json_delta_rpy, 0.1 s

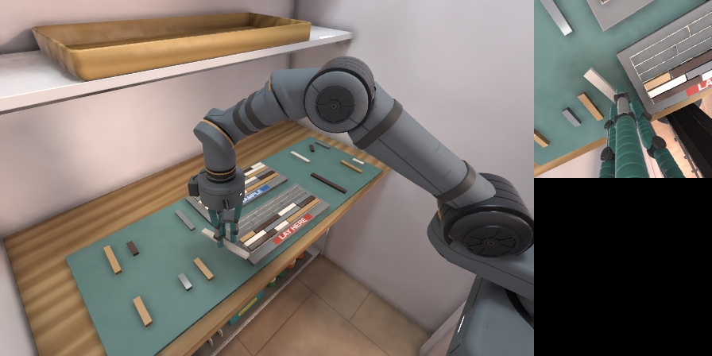R 632 211 71, -1 2 -100, 21 -98 -2, 24. Camera 256 472 612, 54 -58 -61, -71 -70 4

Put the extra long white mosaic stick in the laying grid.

{"arm": {"position": {"x": 0.9, "y": -6.3, "z": 0.7}, "rotation": {"roll": 0.4, "pitch": 0.1, "yaw": 4.0}, "grip": 0.15}}
